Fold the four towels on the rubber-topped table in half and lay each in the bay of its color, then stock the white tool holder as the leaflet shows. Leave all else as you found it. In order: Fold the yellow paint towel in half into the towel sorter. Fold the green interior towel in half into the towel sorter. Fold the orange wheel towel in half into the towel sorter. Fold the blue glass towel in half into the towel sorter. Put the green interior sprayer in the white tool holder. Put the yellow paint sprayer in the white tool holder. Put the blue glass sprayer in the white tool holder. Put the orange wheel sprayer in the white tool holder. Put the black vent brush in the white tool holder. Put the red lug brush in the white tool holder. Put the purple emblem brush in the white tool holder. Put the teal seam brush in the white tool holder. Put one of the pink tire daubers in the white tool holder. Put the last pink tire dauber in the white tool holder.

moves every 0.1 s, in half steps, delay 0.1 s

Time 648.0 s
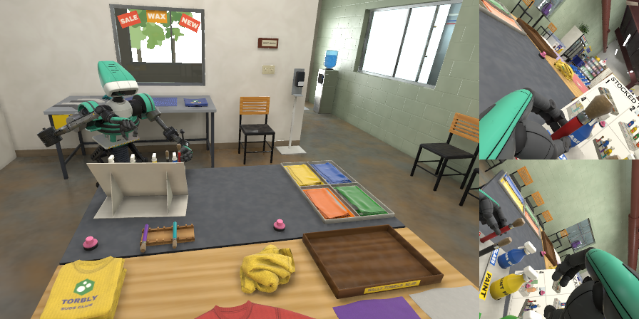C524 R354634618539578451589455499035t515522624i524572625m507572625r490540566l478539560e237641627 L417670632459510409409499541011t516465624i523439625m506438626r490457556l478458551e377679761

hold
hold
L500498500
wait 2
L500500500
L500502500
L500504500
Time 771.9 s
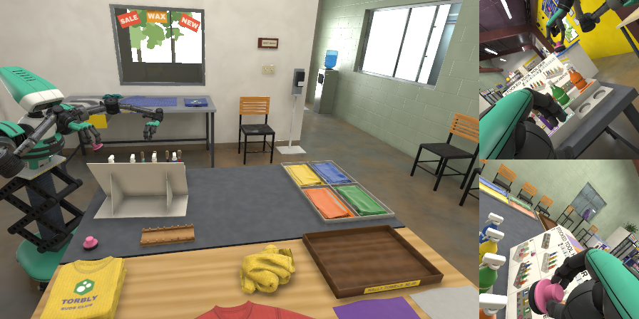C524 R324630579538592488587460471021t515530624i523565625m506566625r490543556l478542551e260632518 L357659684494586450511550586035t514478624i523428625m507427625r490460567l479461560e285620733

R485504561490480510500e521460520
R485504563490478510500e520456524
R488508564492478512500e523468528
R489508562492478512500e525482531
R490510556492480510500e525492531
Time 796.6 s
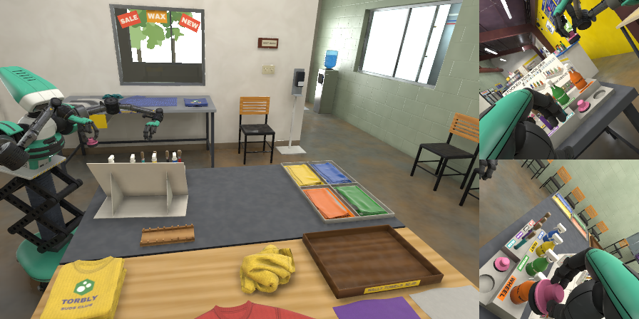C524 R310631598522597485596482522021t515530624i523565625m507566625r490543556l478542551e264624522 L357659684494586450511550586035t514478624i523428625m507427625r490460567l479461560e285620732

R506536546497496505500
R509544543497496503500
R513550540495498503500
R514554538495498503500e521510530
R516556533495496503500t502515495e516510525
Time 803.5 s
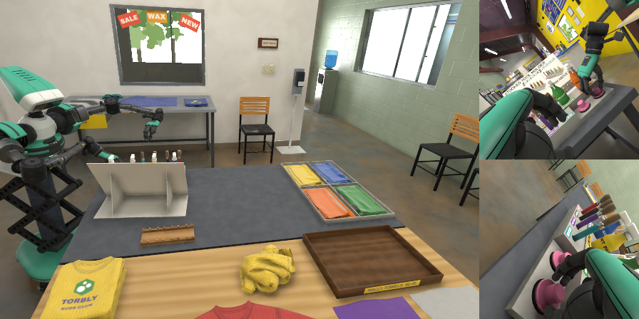C524 R327689614517596479596489527036t514521624i524573626m506573625r490541564l478539558e273647534 L357659684494586450511550586035t514478624i523428625m507427625r490460567l479461560e285620732

Rl501500502
Rr500499501
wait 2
R498496500t501499500 Lt501502500i500498500m500498500
R498490500i500501500m500501500 L498498500t501503500i500497500m500497500
R498484500t500499500 Lt500504500i500496500m500497500
R496478501t500499500i500501500m500501500 L497498503m500498500
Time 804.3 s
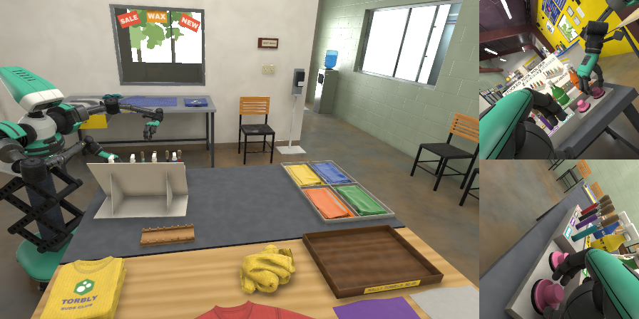C524 R327688614517596479596490527039t515520624i524574626m506574625r490540566l479539560e273646534 L357659684494586450511550586040t515480624i523426625m507425625r490460567l479461560e285620733

R496472501e504482501 L495496503t500504500i500497500m500497500
R494470501t500499500i500501500m500501500 L495496503
R494468501t500499500 L493496504t500504500i500496500m500496500
R494466501t500497500i500502500m500502500 L493496506i500497500m500498500
R492464500t500496500i500503500m500503500 L493494506t500504500i500496500m500496500
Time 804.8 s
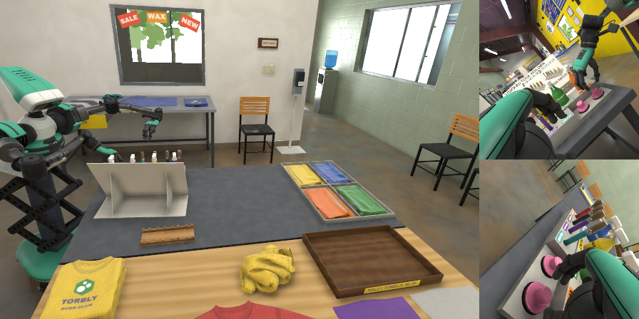C524 R325680614517596479596489527041t515519624i524575626m506575625r490540566l479539560e274643534 L356659685494586450511550586050t515486624i523421625m507420625r490460567l479461560e284620734

R489464498t500498500m500502500 L491494506t500502500i500498500m500498500
R485460499t500496500i500504500m500504500 L491494506t500504500i500496500m500496500
R484456500t500498500i500502500m500502500 L489494506t500502500i500498500m500498500
R481454498t500494500i500505500m500505500 L490494508t500504500i500496500m500496500
R479452498t500498500i500502500m500502500e504472499 L490494508t500502500i500498500m500498500
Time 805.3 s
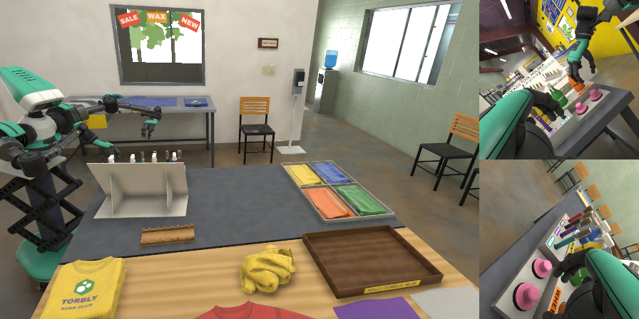C524 R322670614517596479596489527051t515514624i524580626m506580625r490540566l479539560e275639534 L354657687494586450510550586058t515490624i524416625m507416625r490460567l479461560e281620736

R479450498t500494500i500506500m500506500 L489492506t500504500i500496500m500496500
R479450496t500498500i500502500m500502500 L490492508t500502500i500498500m500498500
R479450496t500493500i500506500m500506500 L490492508t500505500i500496500m500496500
R479452498t500498500i500502500m500502500 L489494506t500502500i500498500m500498500
R482452494t500494500i500506500m500506500 L490494508t500505500i500496500m500496500
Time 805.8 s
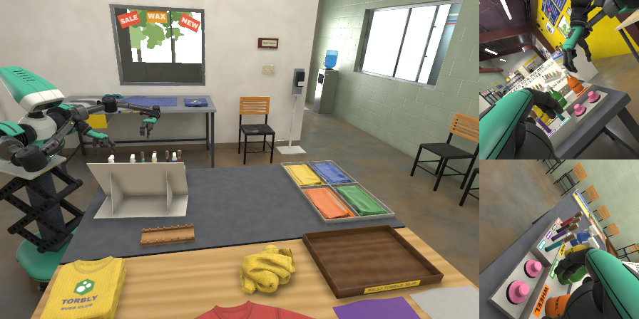C524 R316656614517596479596489527065t515507624i524587626m506587625r490540566l479539560e275633534 L351656689494586450511550586069t515495624i524411625m507411625r490460567l479461560e279620739

R483452489500500500500t500498500i500502500m500503500 L490494508t500502500i500498500m500498500
R482448483502500498500t500494500i500505500m500506500 L489492506t500505500i500496500m500496500
R481446478t500497500i500502500m500502500e485464479 L489492506t500502500i500498500m500498500
R481444471503500497500t500495500i500505500m500505500e475454471 L492494508t500504500i500496500m500495500
R481442467505500497500m500503500e466448465 L491494506t500502500i500498500m500498500
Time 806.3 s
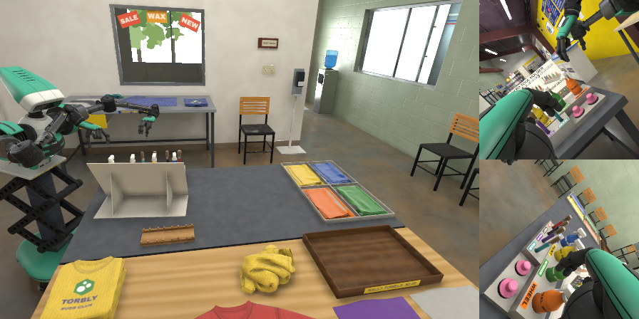C524 R312643610518596480595488527076t515501624i524592626m506592625r490540566l479539560e274626532 L348654691494586450510550586078t515500624i524407626m507407625r490460567l479461560e276619741

R480444465505500497500t500495500i500505500m500505500e466462465 L491494506t500504500i500496500m499496500
R482444463503500497500m500503500 L491494506t500502500i500498500m499498500
R484446463503500497500t501496500i500504500m500504500 L491496506t501504500i500496500m500495500
R484450465505500497500m500503500 L493496506t501502500i500498500m500498500
R486454466505500497500t500497500i500503500m500504500 L495496505t500504500i500496500m500496500
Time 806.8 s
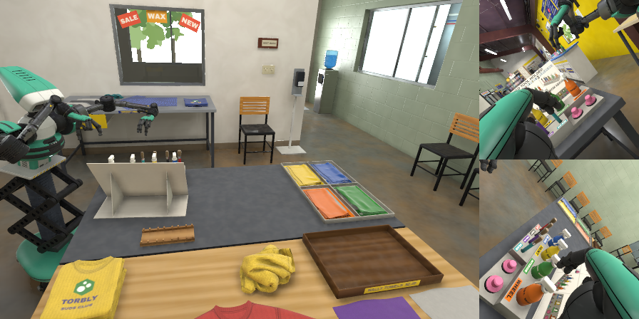C524 R307628601522596484595483526090t515494624i524600626m507599626r490540566l479539560e265617524 L346653693494586450510550586089t515505624i524401626m506401625r490460567l479461560e274619742

R486458466t500497500i500502500 L495496503t500502500i500498500m500498500
R490464472504502499500t500497499i500503499m500504500 L495496503t500504499i500496499m500496500
R491472477504502499500t500498499 L495496503t500502500i500498500
R494480483502500498500t500497499i500504498m500504499 Lt500504499i500496499m500496500
R495486489m500502500 Lm500497500
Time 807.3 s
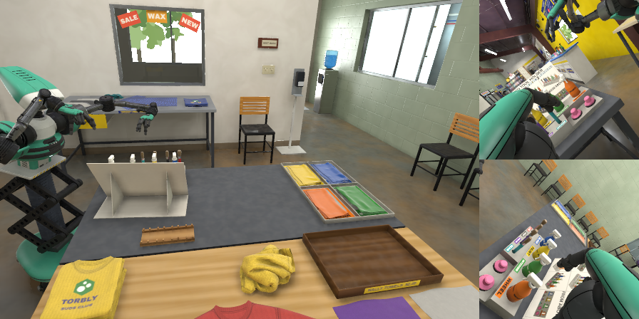C524 R303618593524596488595480525096t515489623i524601626m507604626r490540566l479539560e259616518 L345652694494586450510550586096t515510624i524396625m506396625r490460567l479461560e272619743

R497494495
R500498498
hold
hold
hold
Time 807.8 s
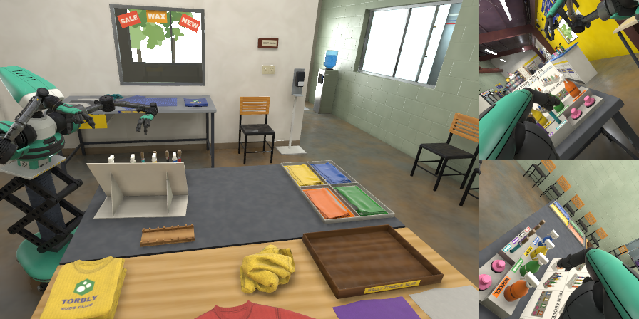C524 R303617592525596488594479525096t515488623i524601626m507606626r490540566l479539560e258616518 L345652694494586450511550586096t515512623i524394624m506394625r490460567l479461560e272619744

hold
hold
hold
hold
hold
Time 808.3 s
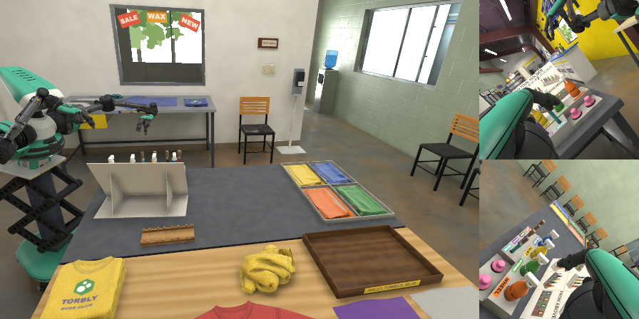C524 R303617592525596488594479525096t515487623i524601626m507606626r490540566l479539560e258616518 L345652694494586450511550586096t515512623i524394624m506394625r490460567l479461560e272619744

hold
hold
hold
hold
hold
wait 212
done
